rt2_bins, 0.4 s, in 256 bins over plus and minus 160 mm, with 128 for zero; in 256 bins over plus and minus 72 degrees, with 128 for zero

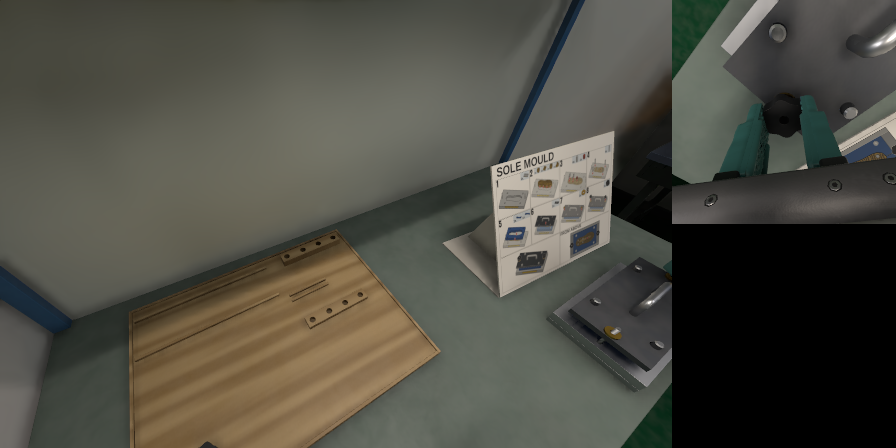R 382 -644 100, 0 0 -100, 65 76 0, 31. Base. Head -35 42. Camera 510 147 541, 61 -42 -67, -57 -82 0

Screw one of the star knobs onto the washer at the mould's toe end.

0 128 128 128 128 128 44 255 128 128 128 128 128
